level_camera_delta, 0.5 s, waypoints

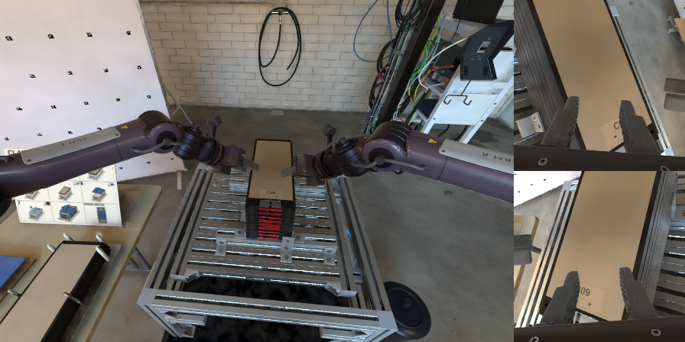R 101 437 467, -47 72 51, 88 40 26, 40. L -24 436 496, 66 67 33, 73 -48 -49, 41. Base. Camera 722, 0 67 74, 100 0 0

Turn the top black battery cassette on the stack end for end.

R431511466502527469461 L543506514504523501501 B500500500
